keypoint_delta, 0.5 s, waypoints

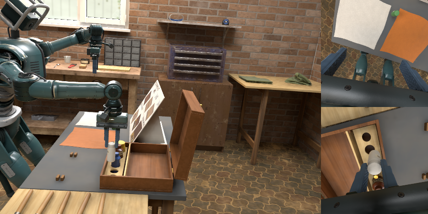R -150 459 1032, -1 100 1, -100 -1 -3, 26. L -338 283 1621, 0 100 0, 14 0 -99, 110. Base. Camera 1404, 2 28 96, 100 -7 0

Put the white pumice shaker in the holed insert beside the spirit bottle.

R514532497495500498505500498 L500499500 B500500500
